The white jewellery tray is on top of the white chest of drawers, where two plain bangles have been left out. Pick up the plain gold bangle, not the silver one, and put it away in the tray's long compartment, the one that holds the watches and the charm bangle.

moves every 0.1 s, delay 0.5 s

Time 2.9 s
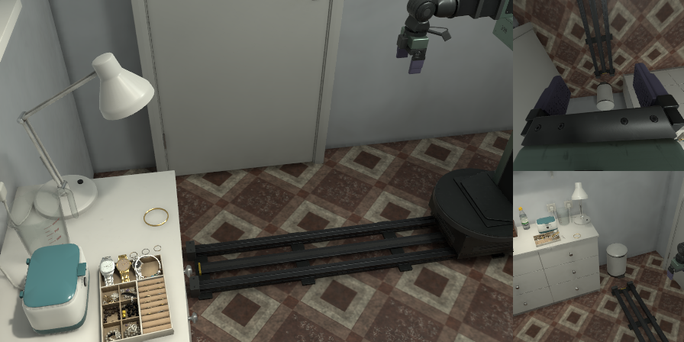C541 R629712623500600500517500401094e653664629

hold
R500500499
R499500495499503501500
R497500487496508502500
R496500479494513503500
R496499471492518503500
R496498463489522503500
R496496456486526503500
R497495450483530501500
R498492446480533498500
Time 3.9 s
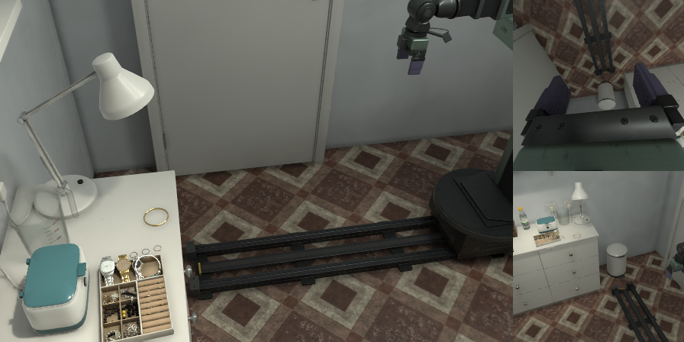C541 R628712619498600496509496400094e653664627

R500490444478535495500
R503488442476535492500
R505486442475535489500
R507485444475534485500
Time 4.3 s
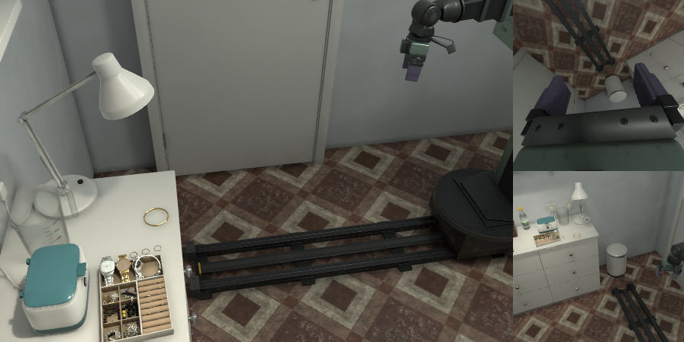C541 R626711601489598481473479406094e655664618

R509484447475532483500
R510483451476529482500
R511483457478525482500
R510485464480521483500
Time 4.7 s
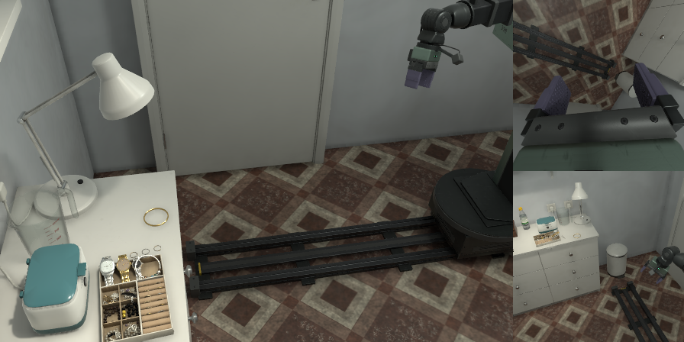C541 R626707576481589457428458445094e658664607

R509487471483517484500
R507489477487513487500
R505492484491509490500
R503495491495505494500
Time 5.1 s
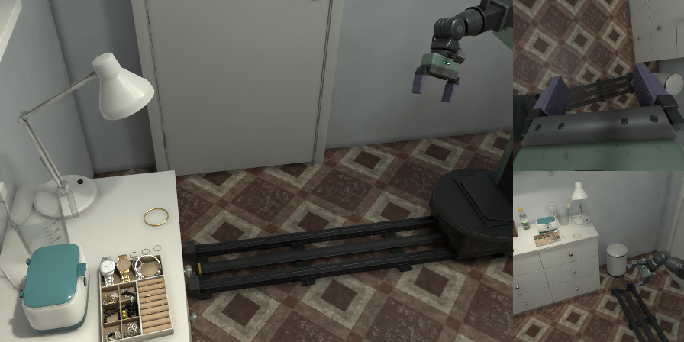C541 R630700553478575438404471499094e662664597

R501498497498502498500
hold
hold
R500502500
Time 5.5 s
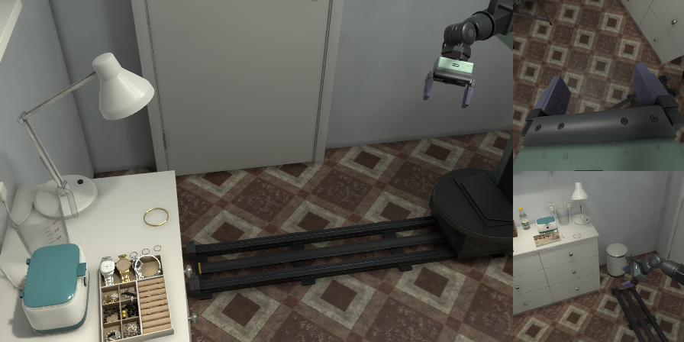C541 R634695541477565427404496527094e665664591

R500506500e500507501
R500513500e500513501
R500519500e500518500
R500525500e499521499
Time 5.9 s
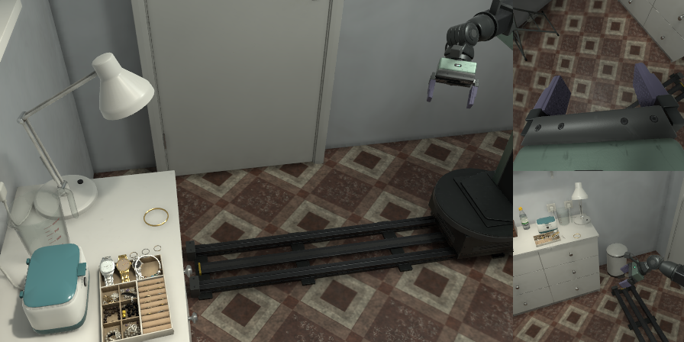C541 R634694540477563426405500530094e665663591

R500527500e499521498
R500526500e499521499
R500526500e500521500
R500524500e500521500
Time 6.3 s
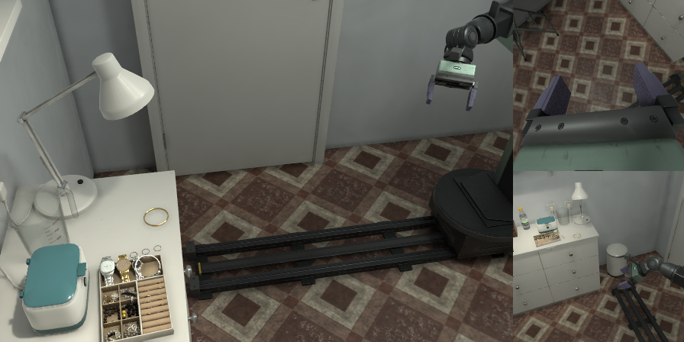C541 R634698540477563426405500530094e665669591

R500524500e500521500
R500525500e500521500
R500526500e500521500
R500525500e500521500
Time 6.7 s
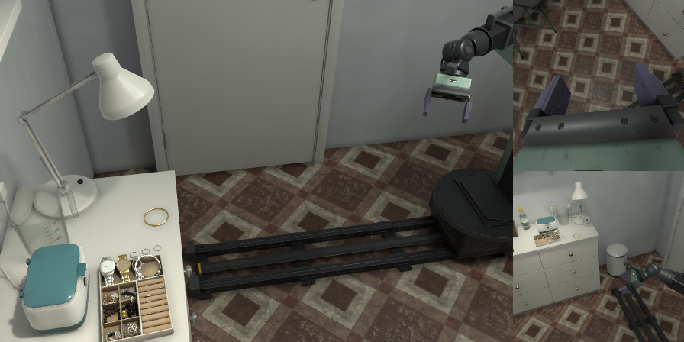C541 R634709540477564427405500530094e665679591

R500524500e500521500
R500522500e500521501
R500518500e501521502
R500511500e501513502
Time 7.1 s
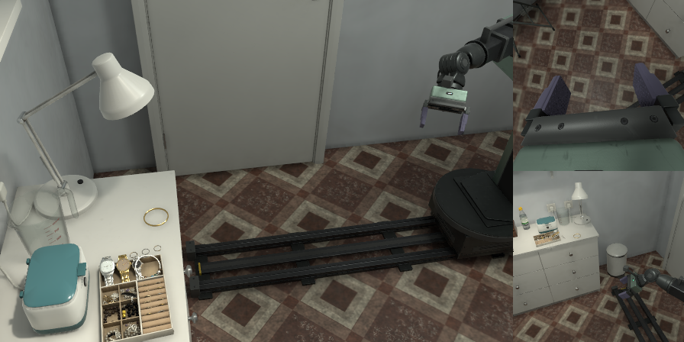C541 R634719540477565427405500530094e665689591

hold
hold
hold
hold
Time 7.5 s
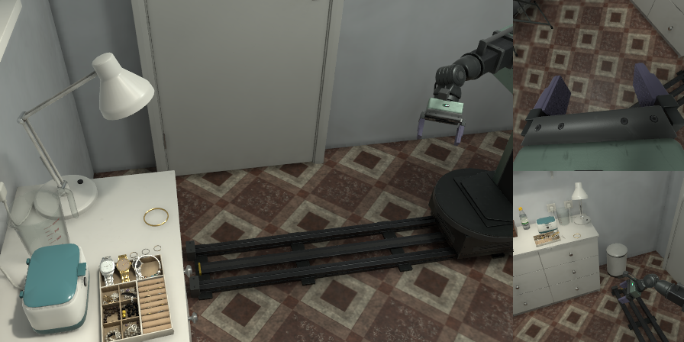C541 R634729540477564426405500530094e665699591

hold
B502500500
B507500500
B514500500
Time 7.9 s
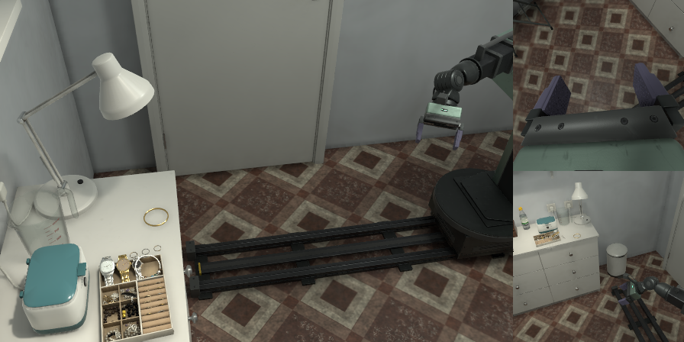C541 R634730540477563426405500530094e665699591

B520500500
B525500500
B530500500
B536500500
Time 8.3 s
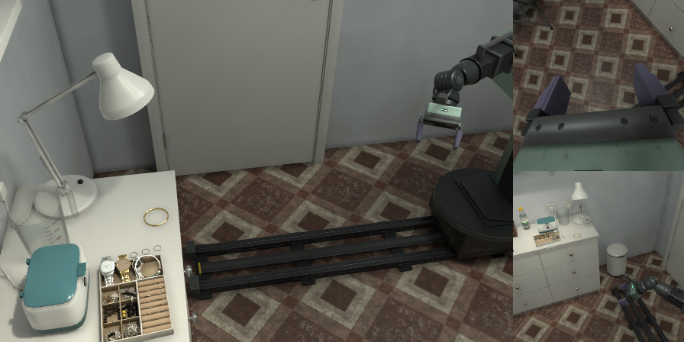C541 R634730540477563426405500530094e664699591

B541500500
B546500500
B550500500
B554500500
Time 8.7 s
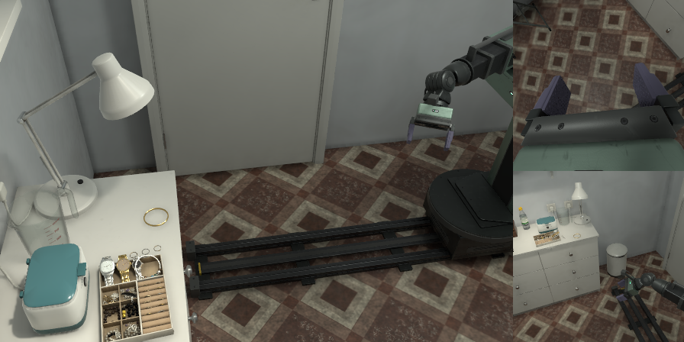C541 R624730538477563426405500530094e654699589

B558500499
B562500499
B564500500
B566500500
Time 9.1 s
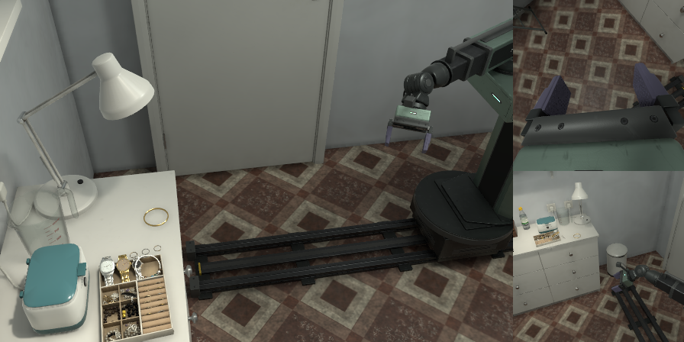C541 R605730535477563426405500530094e634699586

B568500500
B570500500
B571500500
B572500500
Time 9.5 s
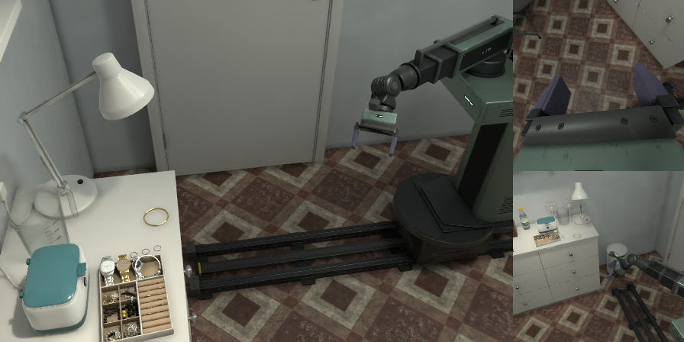C541 R579730530477563426405500530094e607699581

B571500500
B570500499
B570500499
B568500500
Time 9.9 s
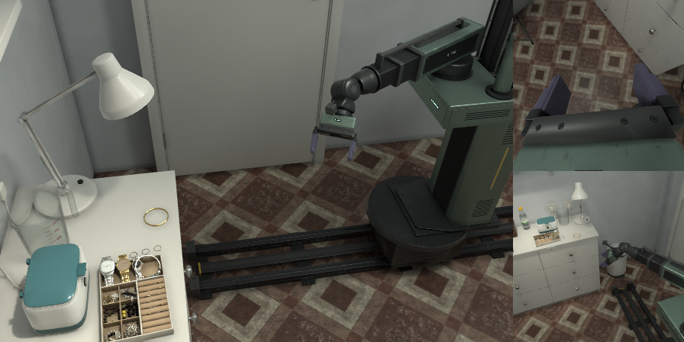C541 R548730525477563426405500530094e576699576

B566500500
B563500500
B561501500
B557501500
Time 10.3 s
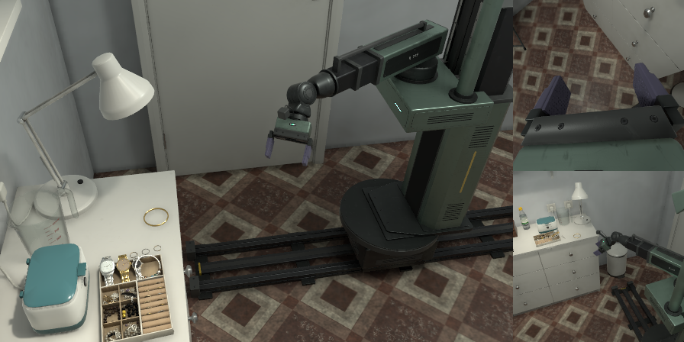C541 R517730520476563426405500530094e544699570

R500500500 B554500500
B549500500
B545500500
B540500500
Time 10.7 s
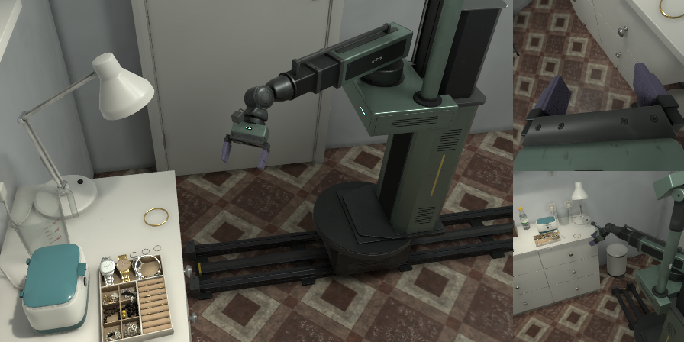C541 R488730515477563426405500530094e516699565

B535500500
B529500500
B523500500
B518500500
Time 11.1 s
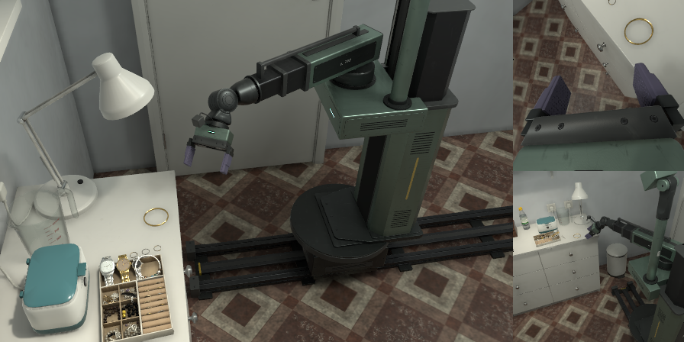C541 R465730511477563426405500530094e494699561

B513500500
B507500499
hold
hold
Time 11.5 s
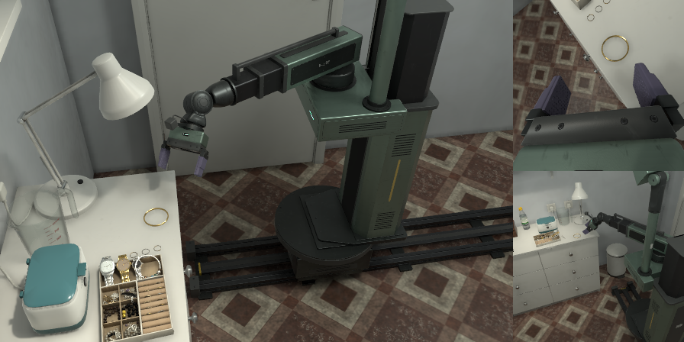C541 R450730508477563426405500530094e480699559

hold
hold
R494501487501500500500
R488502474502500499500
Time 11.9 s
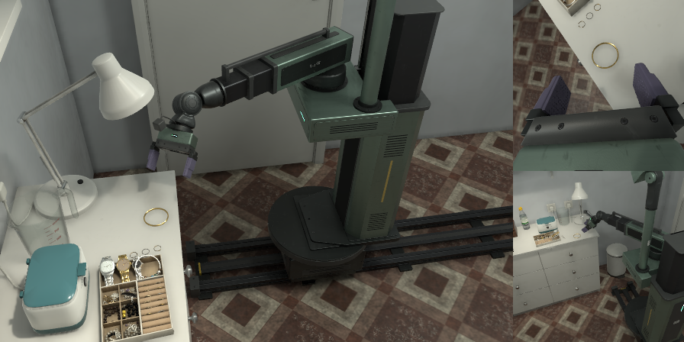C541 R445730508476563426405500531094e477699559

R484504465502500499500
R483503463502500499500
R485503467502500500500
R489502477502500500500
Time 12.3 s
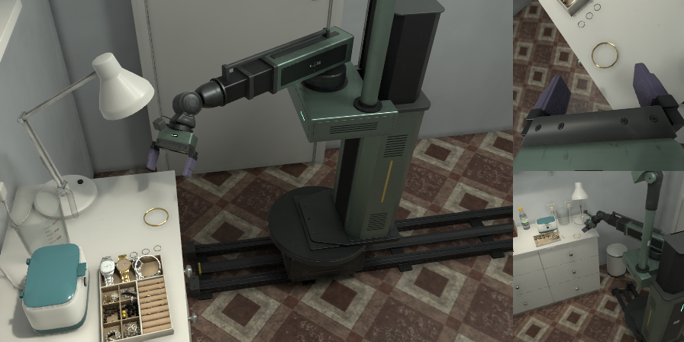C541 R445730507476563426405500531094e476699557

R495500489
R499500497
hold
hold
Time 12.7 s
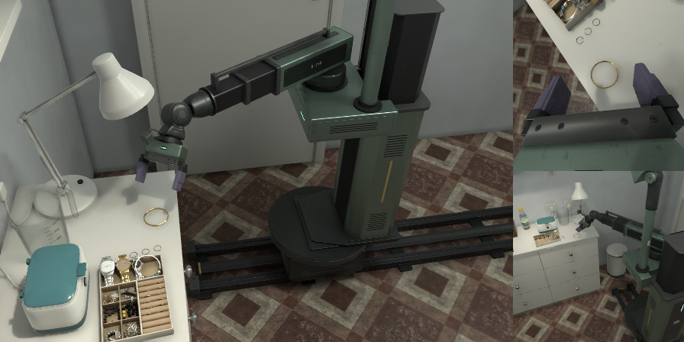C541 R438732492477566429405500531094e467699541

R500500500
R500504500e500505500
R500512500e500513500
R500521500e500519499
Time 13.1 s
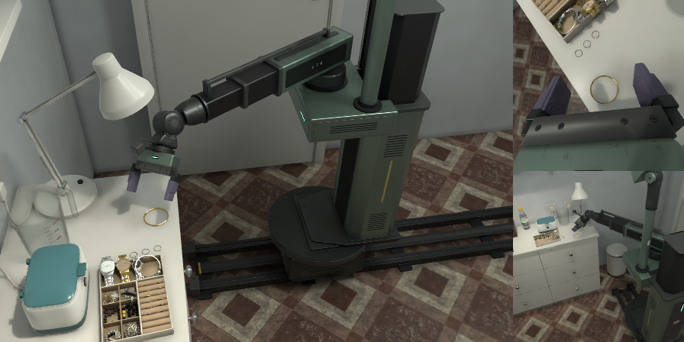C541 R436732487477567429405500531094e466699538

R500526500e499522498
R500527500e499522498
R500526500e499521499
R500525500e500521499
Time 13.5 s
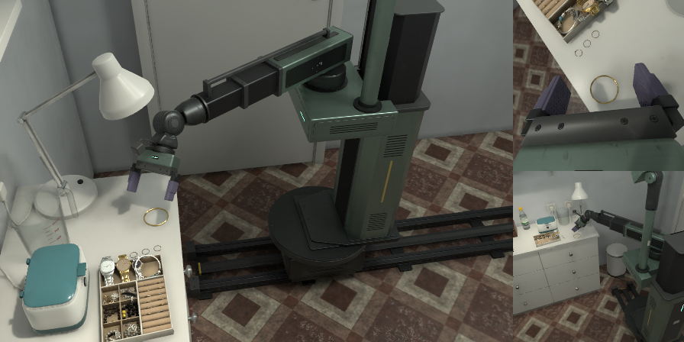C541 R436733487477567429405500531094e466702538

R500522500e500521501
R500515500e501517502
hold
hold
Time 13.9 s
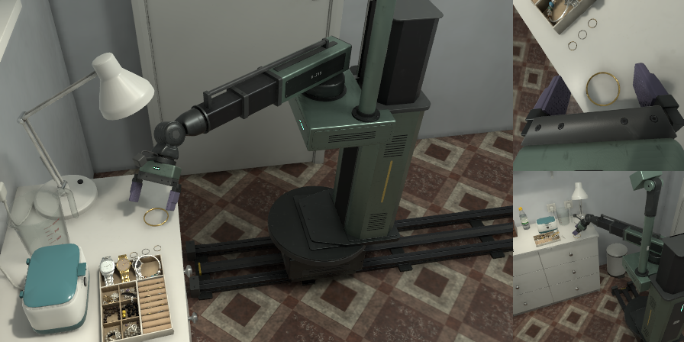C541 R436744487478568430405500531094e465712538

hold
hold
R500500500500500500468
hold
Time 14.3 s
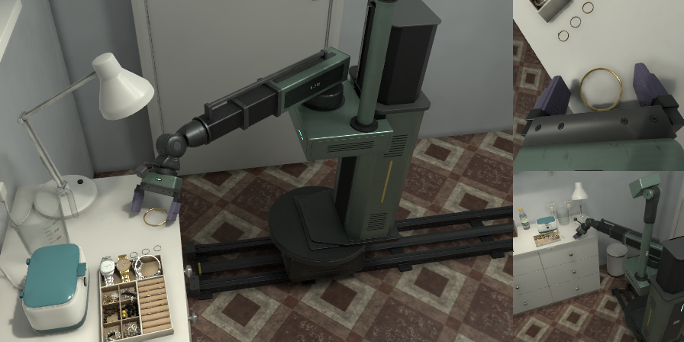C541 R436752487477567429405500531094e466719538

hold
hold
hold
hold
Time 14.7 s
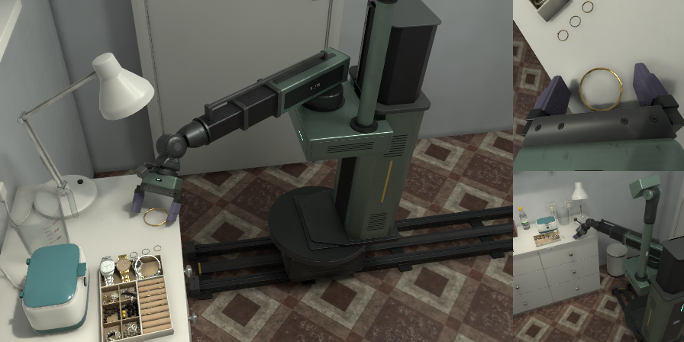C541 R436751487477567429405500531094e466719538

hold
hold
R500498500
R500493500e500493500
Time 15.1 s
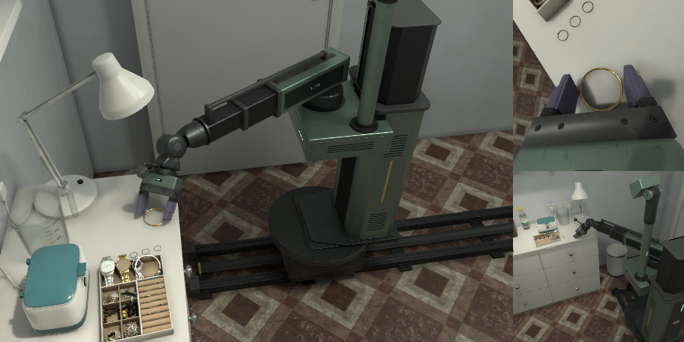C541 R436751487477567429405500531067e466719538

R500485500e500485500
R500477500e500480501
R500474500e501478502
R500475500e500478501
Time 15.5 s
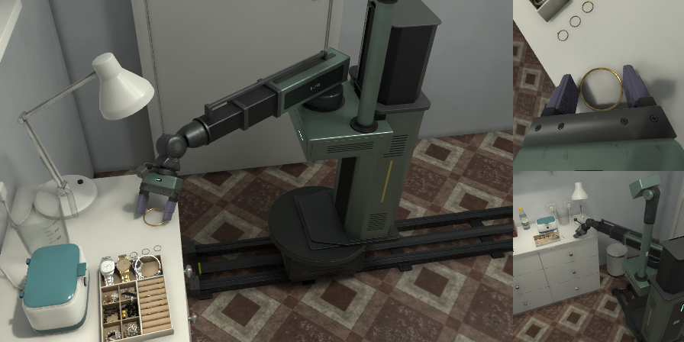C541 R436751487477567429405500531066e466718538

R500480500e500479499
R500488500e500487499
hold
hold
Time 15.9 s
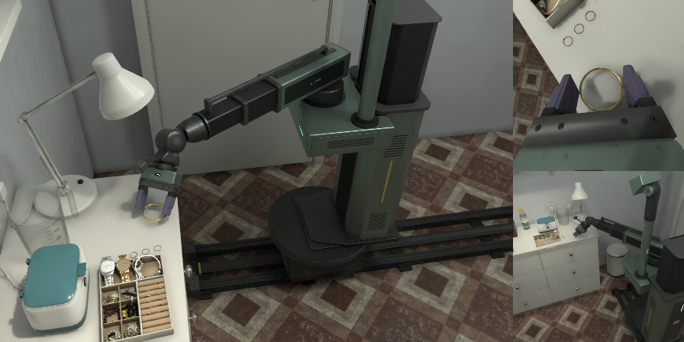C541 R436744487477566429405500531066e466710538

R501501492500496500500
R502501483500491500500
R502501475501488500500
R502501471501485500500
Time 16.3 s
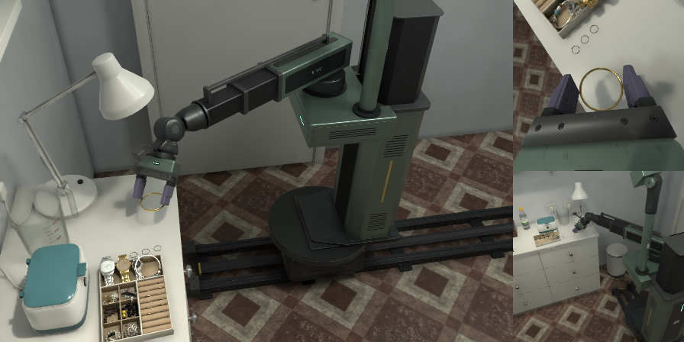C541 R436737487477567429405500531066e466704538

R503502469501483499500
R503502469501483499500
R503501468501484500500
R503501468501484500500
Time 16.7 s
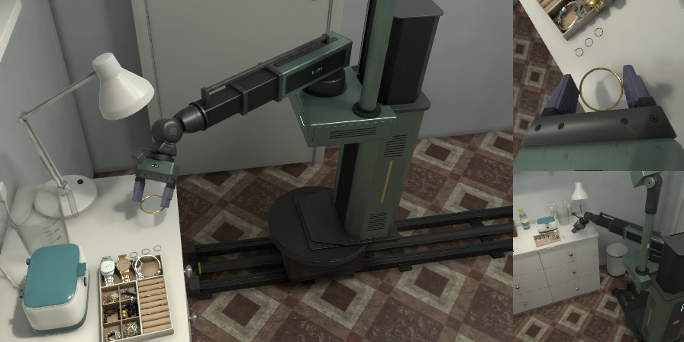C541 R436737482484567428402500522066e462704532

R503502469501483500500
R502502469501483500500
R503502469501484500500
R503501470501484500500
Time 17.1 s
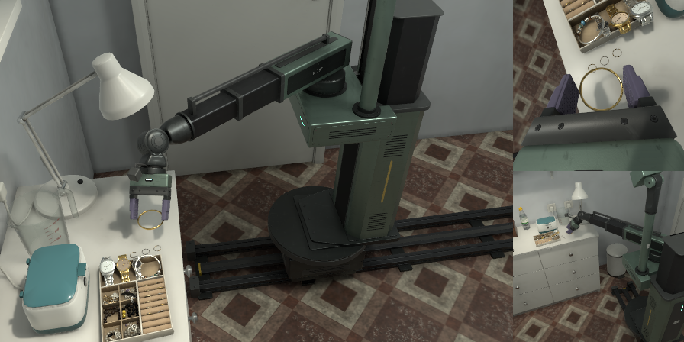C541 R437738468502569428400500497066e454704519

R502501475501486500500
R501501480501490500500
R502500486500493501500
R501500491500495501500
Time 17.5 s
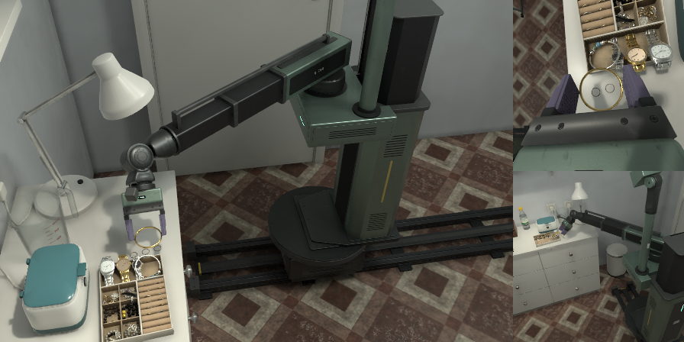C541 R439739454520571432404500471066e446704503

hold
hold
R500500500
hold
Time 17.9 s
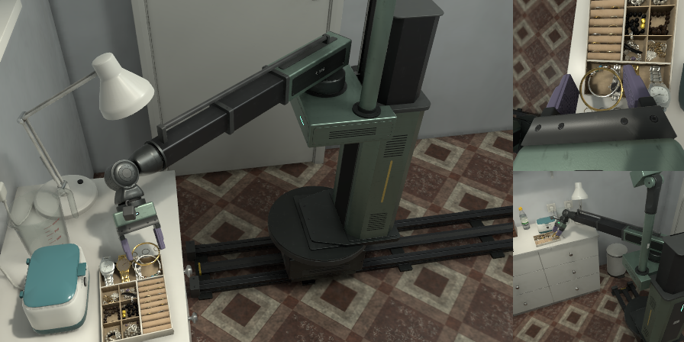C541 R440739443533572438411500454066e441704491

R500501500501500500500
R500505501504500502500
R499510500508500504500
R500512500510500505500
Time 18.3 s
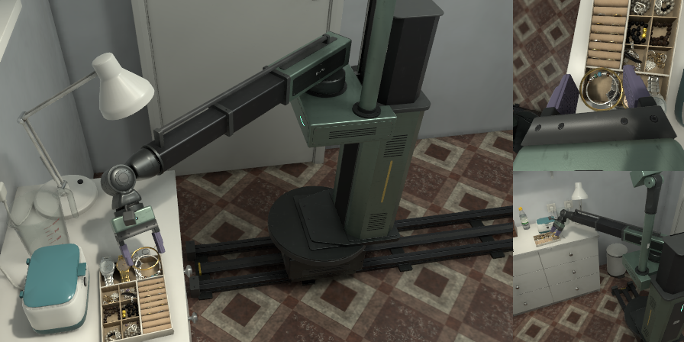C541 R440739442534572439413500451066e440704490

R500511499510500505500
R501509498508500505500
R501507498506500504500
R501504499504500502500
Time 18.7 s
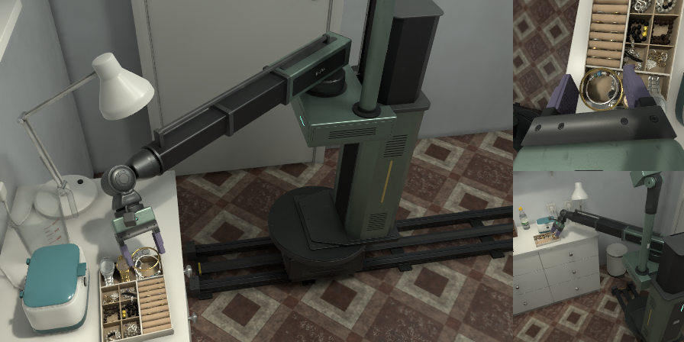C541 R440741442533575443413500451066e441704488

R500502499502500501500
R500501499501500501500
hold
R500500500
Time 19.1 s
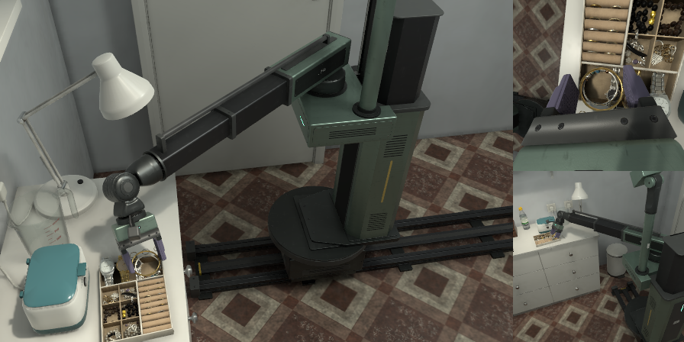C541 R440746441527584453413500451066e443704483

hold
R500500500500500500510
hold
hold
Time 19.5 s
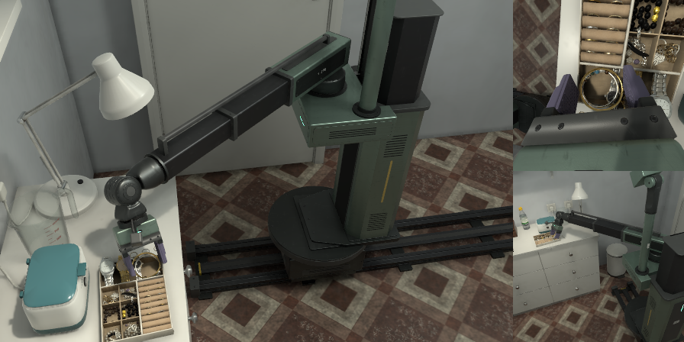C541 R440746441525586456413500451066e444704482

hold
hold
hold
hold
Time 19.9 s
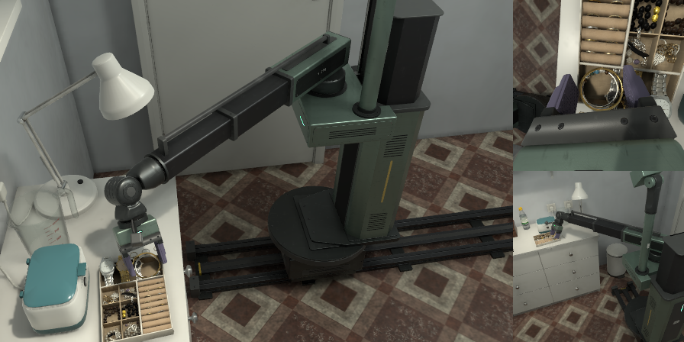C541 R440746441525586456413500451066e444704482

R500497500497500499500
R500494501494500497500
R499490502491500495500
R500488502489500494500
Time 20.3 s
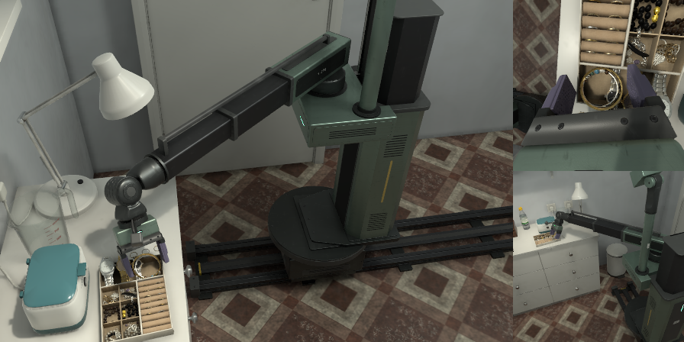C541 R440746441525586456413500451076e444704482

R502486508489499493500
R505486515489500493500
R510488526491500495500
R514491534493500497500
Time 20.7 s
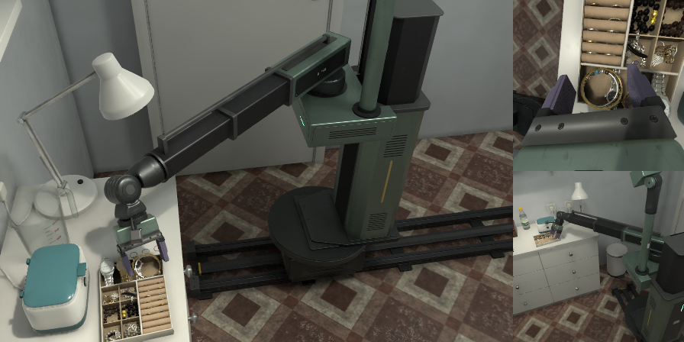C541 R440745441528582451413500451076e442704485

R515494537496500497500
R515496539498500498500
R516498539498500499500
R516498537
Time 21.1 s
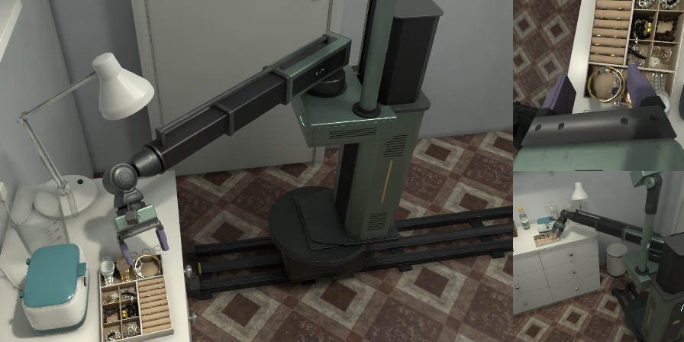C541 R442739446535570438413500451076e442704497

R512499530
R509500521
R504500511
R501500503
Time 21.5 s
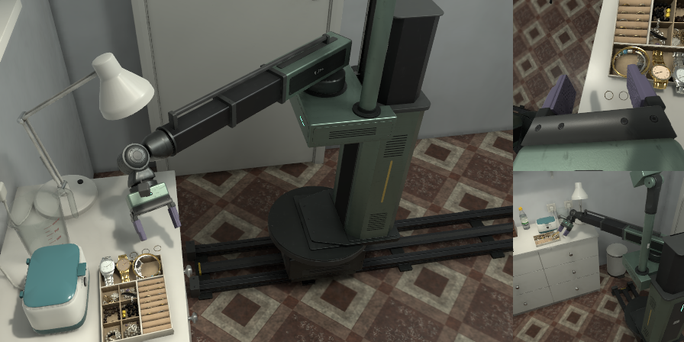C541 R449736463537565434413500451076e449704515

hold
hold
hold
hold
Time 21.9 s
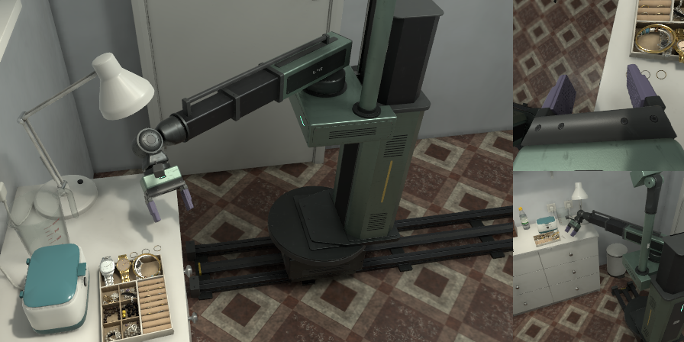C541 R454736475537564433413500451076e454704525

hold
hold
hold
hold
